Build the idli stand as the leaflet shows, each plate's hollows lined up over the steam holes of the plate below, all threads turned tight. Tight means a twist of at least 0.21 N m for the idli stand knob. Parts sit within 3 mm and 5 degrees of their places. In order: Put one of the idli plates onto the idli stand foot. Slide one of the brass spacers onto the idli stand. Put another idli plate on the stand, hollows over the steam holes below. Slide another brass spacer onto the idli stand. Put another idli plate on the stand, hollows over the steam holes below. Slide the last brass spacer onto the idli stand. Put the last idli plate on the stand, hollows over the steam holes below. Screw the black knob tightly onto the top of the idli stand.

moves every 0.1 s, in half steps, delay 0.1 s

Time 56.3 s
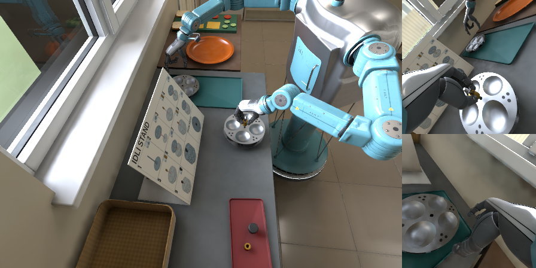C553 R461682497504599484406499466049t516500624i521593625m506534576e537628561 L536678402495600502589505455009t515466624i524441625m506443625e616627343

L500514500
L500504500
hold
L500500500
Lt501491497i499504498m500506497
R500500500502500500500 Lt500497499i500501499m500502499
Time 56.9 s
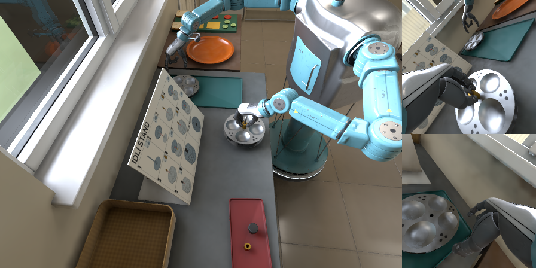C553 R461682497504599484406499466049t516500624i521593625m506534576e537628561 L536680402495600502589505455009t515466624i524441625m506443625e616628343

R500502500 L500498500t500501500i500499500m500499500
Lt500501500i500498500m500498500
L500498500t500501500i500498500m500498500
L500498500t500502500i500498500m500498500
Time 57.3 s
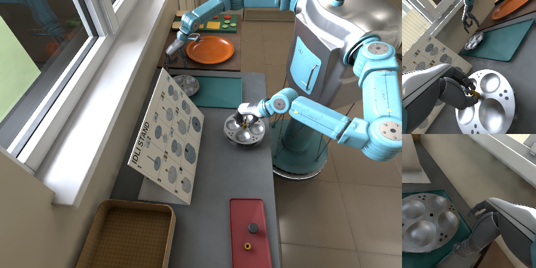C553 R461682498505599485406499466049t516500624i521593625m506534576e537628560 L536680402495600502589505455013t515468624i524439625m506441625e616628343

L497494496t500505500i500494501m500493500
L491488483t500511500i500489501m500488500
L483480470500498500500t500515500i500485500m500484500
L483466480502494500500t500517500i500483500m500482500
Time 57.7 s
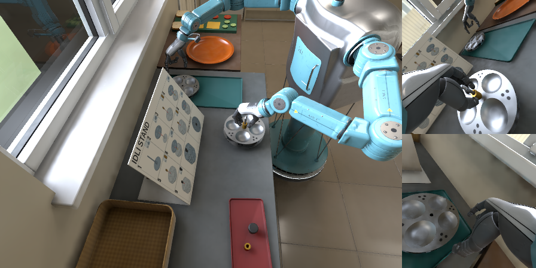C553 R461682498505599485406499466049t516500624i521593625m506534576e537628560 L535678400495600502589505455029t515476624i524431626m507432625e616627343

L484452502502490500500t500518500i500482500m500482500e486480502
L487440534504482499500t500516500i500485500m500484500e469476507
L489432560504476497500t500510500
L487432577504472497500
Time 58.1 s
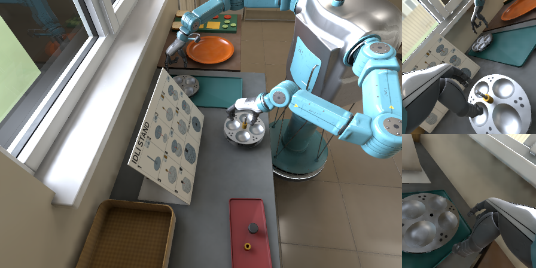C553 R461682497505599485406499466049t516500624i521593625m506534576e537628561 L532667403495600504593506465070t515496625i524411626m507411626e610622345

L482438580504472499500
L469456578506470499500
L455478576506470499500
L442502570506468499500
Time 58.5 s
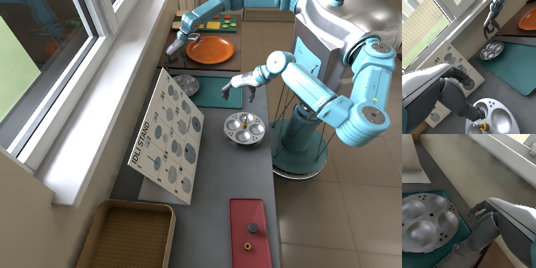C553 R461682497505599485406499466049t516500624i521593625m506534576e537628561 L525655421496600507599505489076t515499624i524408625m507408626e591619354

L433522565506468499500e419504567
L428538558506470499500e428512572
L425544554506472499500e436520573
L425548552506472499500e443524576
